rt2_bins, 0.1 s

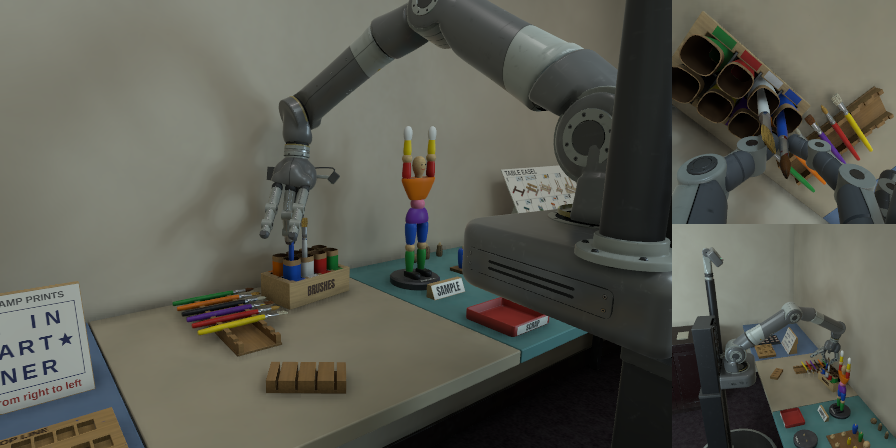R 685 192 162, -12 15 -98, -81 56 19, 6, tips 0 -17 176, 30 117 163, 0 13 178, -30 115 165. Base. Camera -312 593 403, 87 -45 -20, -46 -89 0

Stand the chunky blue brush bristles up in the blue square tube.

0 128 128 128 128 128 128 255 128 128 128 128 128 128 128 128 128 128 128 128 128 128 128
